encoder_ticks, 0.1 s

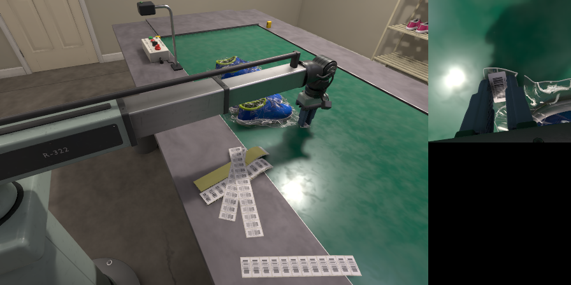R joints -3 90 231 249 0 -91 -82, 1028 45 790, 0 0 -100, -99 10 0, 19. Camera 409 -478 1339, 30 68 -67, 91 -40 1
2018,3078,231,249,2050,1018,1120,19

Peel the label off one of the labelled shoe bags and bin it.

2017,3081,227,245,2045,1037,1144,13
